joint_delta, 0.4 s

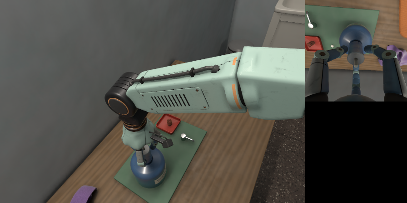R joints 10 30 74 2 66 -56, 560 -93 173, 1 1 -100, 71 71 1, 46, tips 0 -31 147, 27 15 147, -27 16 147. Torso joints 224. Camera 397 159 706, 26 -63 -73, -96 -26 -12

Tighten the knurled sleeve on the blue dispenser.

R500500499498501348501t500501500i499500500m500500500
